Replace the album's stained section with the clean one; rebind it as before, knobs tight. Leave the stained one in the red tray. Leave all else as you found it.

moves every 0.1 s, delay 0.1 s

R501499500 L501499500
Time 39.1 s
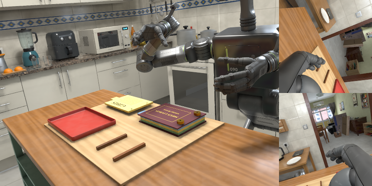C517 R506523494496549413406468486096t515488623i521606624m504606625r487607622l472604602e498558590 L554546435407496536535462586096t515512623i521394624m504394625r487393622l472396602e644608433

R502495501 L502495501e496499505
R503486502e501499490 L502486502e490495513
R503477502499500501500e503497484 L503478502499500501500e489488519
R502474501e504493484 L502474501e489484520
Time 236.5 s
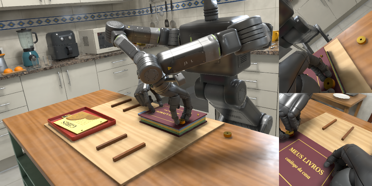C517 R504587480540588474446500416030t517516624i516578625m506544572r490540564l479539558e463512576 L522585440500600500431500428023t515472624i524434625m506434625r490457556l478458551e574522433

L502499500500445501500t500503500m500497500r500502504l501502503
L501498500500445500500t500502500i500499500r500501503l501503504e545497483
L501500500500445500500t500502500r500502506l500501503
L501499500500445501500r500500504l500500502e551491489
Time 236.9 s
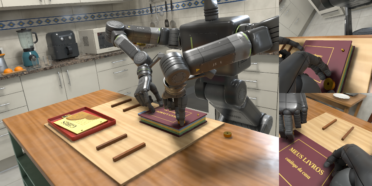C517 R504587480540588474446500416030t517516624i516578625m506544572r490540564l479539558e463512576 L522586440501600499514499401029t515475624i524431625m506431625r490459560l478460555e596522424

L501498500500445501500r500500504l500500502
L501499501500446501500r500500502e543482498
L500499501500451501500r500500502l500500502
L500498501499457501500r500500502
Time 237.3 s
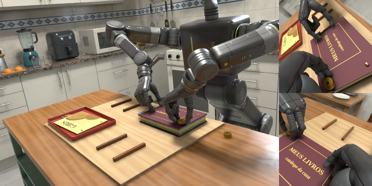C517 R504587480539588474446500416030t517516624i516578625m506544572r490540564l479539558e463512576 L522585440501600500580500440030t515476624i524431625m506431625r490459564l478460557e613514423

L500500501499462500500l501500502e507467509
L500499501500470500500r500501501
L500499501500476500500e490461515
Rt498499500 L500498501500478500500l500501501e487465515
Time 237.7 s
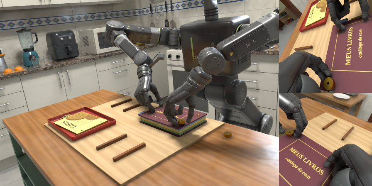C517 R504587480540588474446500416030t517515624i516578625m506544572r490540564l479539558e463512576 L522585440501600500598499482030t515476624i524431625m506431625r490460566l479460559e613500427

L501498501500479500500e492479510
L501499501500479500500e498494503
L501500501500475500500e503510495
L500499501500471500500e504522490
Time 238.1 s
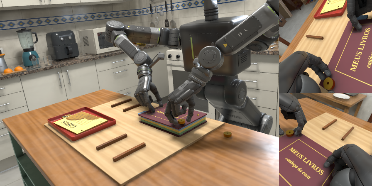C517 R504587480540588474446500416030t517515624i516578625m506544572r490540564l479539558e463512576 L523585440501600500599499514030t515476624i524431625m506431625r490460566l478461560e612496429

L499499499500468501500e502528488
L499499499499464501500e493530489
L500498500499455500500e478525493
L500499501500448500500
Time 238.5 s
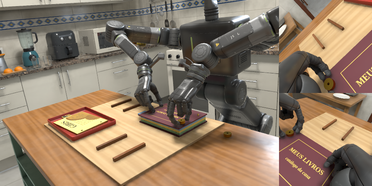C517 R504587480539588474446500416030t517515624i516578625m506544572r490540564l479539558e463512576 L523585440500600500577500563030t515476624i524431625m506431625r490460566l478461560e609508425

L500499501500445500500e450499509
L500499501500444500500
L500499501500445499500e449500516
L501500501500444499500e452498519
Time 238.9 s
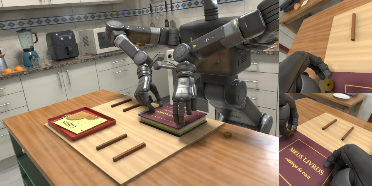C517 R504587480540588474446500416030t517515624i516578625m506544572r490540564l479539558e463512576 L522585440499600501508499600030t515476624i524431625m506431625r490460566l478461560e589508429

L501500501500444499500
L501499501500445499500e466507515
L501500501500445499500e469503516
L501500501500451499500e476498515
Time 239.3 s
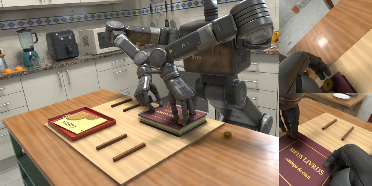C517 R504587480540588474446500416030t517515624i516578625m506544572r490540564l479539558e463512576 L522585440500600500433500574030t515476624i524431625m506431625r490460566l478461560e574510436

L501500500500462500500e483495514
L501500500500473500500e487490513
L501500500500481500500e487482517
L500499500500490500500
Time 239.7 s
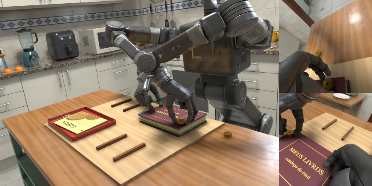C517 R504587480540588474446500416030t517515624i516578625m506544572r490540564l479539558e463512576 L523586440500600500408500540030t515476624i524431625m506431625r490460566l478461560e569507440

hold
L501500500500500500500
hold
Lt500496500i500505500m500504500
L501499500500501500500t500491500m500509500
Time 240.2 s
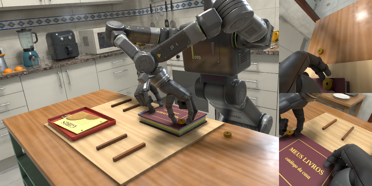C517 R504587480540588474446500416030t517516624i516578625m506544572r490540564l479539558e463512576 L522586440500600500406500535030t515476624i524431625m506431625r490460566l478461560e567504443

Lt500496500i500505500m500504500
L501499500500502501500t500496500i500505500m500504500
Lt500499500i499500500m500501500
L501500500500503500500t501493498i499502499m500504499r500500499l501500499
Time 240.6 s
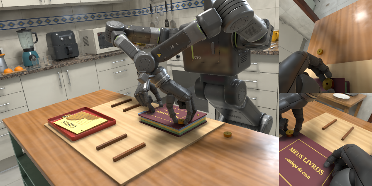C517 R504587480540588474446500416030t517516624i516578625m506544572r490540564l479539558e463512576 L522586440500600500407500537020t515471625i524437625m506436625r490460566l478461560e567504442

L501500500500509500500t501487496i499504498m500506497r500500497l501500497
L501500501500521500500t501486495i499505498m500506497e503491502
L501499500500533500500t500486496i499505499m500507498r500500497l501500497
L501499500500545500500t500491498i500503500m500504499r500500497l501499497
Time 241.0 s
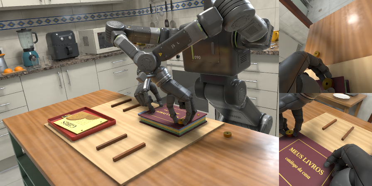C517 R504587480540588474446500416030t517515624i516578625m506544572r490540564l479539558e463512576 L522586440500600500417500556017t516470624i523438624m506437625r490460563l479461557e569500443

L502499500500552500500e525493486
L502499500500555500500t500490497i500503499m499505498r500500497l500500498e533506476
L501499499500554500500t499487497i499504499m499506498l500500498
L501500499500554500500t499486496i499505498r500499497l500500498
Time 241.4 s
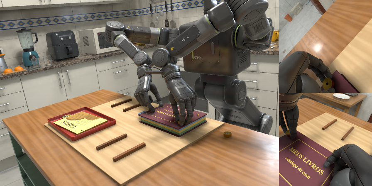C517 R504587480540588474446499416030t517516624i516579626m506544572r490540564l479539558e463512576 L522586440500600500469500595018t516470624i524438625m506437625r490460560l479460554e578500437

L502500499500554501500l500499498e548510477
L502499499500554501500i499504499e556518475
L501500499500555500500r499499499l500499499e557523478
L501500499500554500500
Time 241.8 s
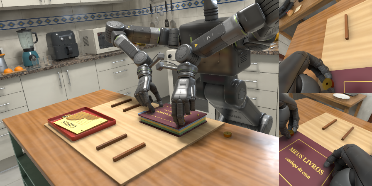C517 R504587480540588474446500416030t517516624i516578625m506544572r490540564l479539558e463512576 L522586441500600500556500583017t516470624i523438625m506438625r490459557l479460552e602506426

L501500498501551501500
L501500498501542501500t498487496r500499499l500499499e529503498
L501500498500535500500
L501500498500532500500
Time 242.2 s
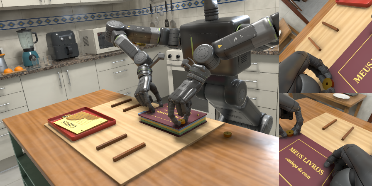C517 R504587480540588474446500416030t517516624i516578625m506544572r490540564l479539558e463512576 L523586441501600500596500528017t516470624i523438625m506438625r490458556l478459551e616508424

L500500498501530500500e508507498
L500500498501529500500e507519495
L500500498501528500500e506531492
L499500498501530500500e502536493
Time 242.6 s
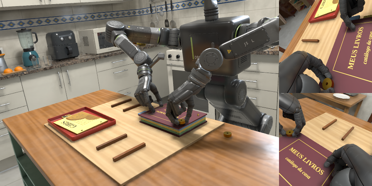C517 R504587480540588474446500416030t517516624i516579625m506544572r490540564l479539558e463512576 L523586441500600499599499484017t516470624i523438625m506437625r490458556l478458551e619515423

L499499499501535500500e495539494
L499499499501539500500e487538496
L499500499501544500500
L499499499501549499500t497487496r500499500
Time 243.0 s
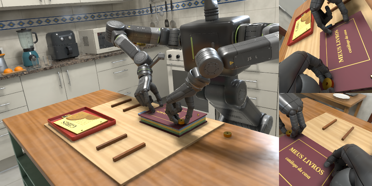C517 R504587480539588474446500416030t517516624i516579625m506544572r490540564l479539558e463512576 L523586440500600499577499436017t516470624i523438625m506437625r490458556l478458551e614529421

L499499500501554499500
L499499500501555499500e448507508
L499499500501555499500e447500511
L499499501501555499500e447495515
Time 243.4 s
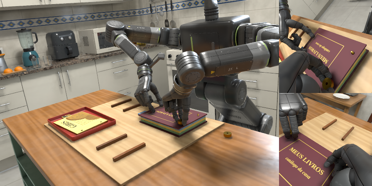C517 R504587480539588474446500416030t517515624i516578625m506544572r490540564l479539558e463512576 L523586440500600499520499402017t515469624i523438625m506437625r490457556l478458550e600532422

L499499501501555499500t498488497i500505498m500508497
L499499502500555499500e457494519
L500499502500555499500e462484519
L500499502500555499500e470477518
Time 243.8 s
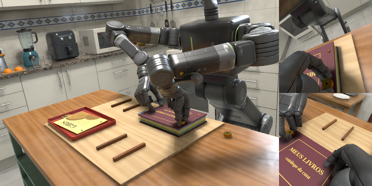C517 R504587480540588474446500416031t517515624i516578625m506544572r490540564l479539558e463512576 L523586440499600500435499424017t514470624i524439625m506437625r490457556l478458550e577528431

L500499502500550499500e478480515
L500499502500542499500e485482512
L500499502500528499500t500487496i499503499m500507497
L501499502500513499500e495491505
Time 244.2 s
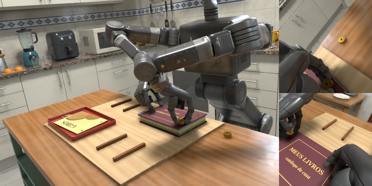C517 R504587480540588474446499416030t517515624i516578625m506544572r490540564l479539558e463512576 L522586440499600500403499476017t514470624i524439624m506437625r490457556l478458550e571522435

hold
hold
Lm500506498
L501499502500498500500t500494499i500502500m500503499
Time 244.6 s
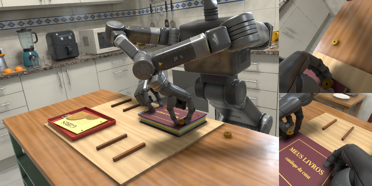C517 R504587480540588474446499416030t517515624i516578625m506544572r490540564l479539558e463512576 L522586440500600500401500488017t514470624i523439624m506438625r490457556l478458550e570519436

L501499502500495500500t500501500i500499500m499500500
L501498502500485500500m500499500
L501498501500472500500t500501500i500498500m500498500
L500498501500458500500t500502500i500498500m500498500e509506493
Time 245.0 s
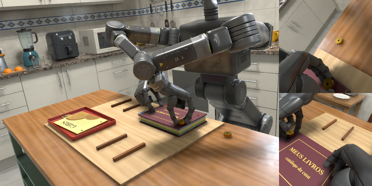C517 R504587480540588474446499416030t517516624i516578625m506544572r490540564l479539558e463512576 L522586440499600499406499467021t514472624i524437625m506436625r490457556l478458550e571521435

L501498500501449500500t500503500i500497500m500497500
L501498500501446500500t500504500i500494500m500495500r500501504l500501501
L501499500500445500500l501502505e532501483
L501499500500446500500r500503504l500502504
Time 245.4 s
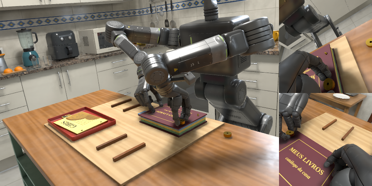C517 R504587480540588474446499416030t517515624i516578625m506544572r490540564l479539558e463512576 L522586440500600500455500411030t514476625i524431625m506431625r490458559l478459552e581523429

L501498500500445501500t501500500r500501505l501501506e546495483
L501499500500445501500t501500500r500501505
L501499500500444500500r500500504l501500504e551492489
L501499501500445501500l500500502
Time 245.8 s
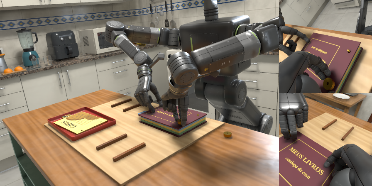C517 R504587480540588474446499416030t517515624i516578625m506544572r490540564l479539558e463512576 L522586440501600500534499406031t515476624i524430625m506430625r490460565l479461558e601520423

L500499501500446501500r500500501e543484497
L500498501500451501500
L500499501500457500500e519471506
L500499501500463500500
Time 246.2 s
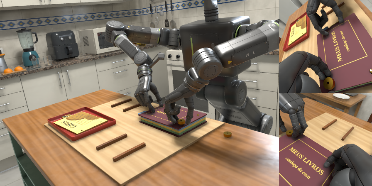C517 R504587480539588474446499416030t517515624i516578625m506544572r490540564l479539558e463512576 L522586440501600500588499452031t515476624i524430625m506430625r490460566l479461559e615511423

L500499501499470501500
L500498502499475501500
L501498501500478500500e488468514
L501499501500479499500e492480509
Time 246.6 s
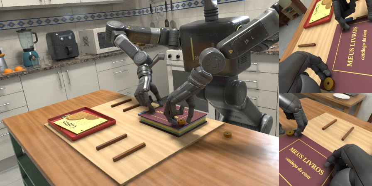C517 R504587480540588474446499416030t517515624i516578625m506544572r490540564l479539558e463512576 L522585440500600500599500489031t515476624i524430625m506430625r490460566l479461559e612497429

L501500501501478499500e497495502
L500500501500475500500e503509495
L499499500500471501500e505521490
L499498500499469501500e501526489
